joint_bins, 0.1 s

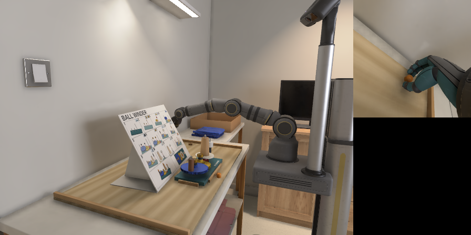R joints 0 65 -4 41 -3 37 10, 725 -20 21, 0 0 -100, 99 -16 0, 23, tips 13 22 104, 20 57 105, 5 57 105. Torso joints 440. Base. Camera 68 1223 391, 42 -90 -15, -91 -42 1

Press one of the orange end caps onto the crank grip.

128 127 128 129 128 128 128 50 128 128 128 128 127 128 128 127 128 128 128 128 128
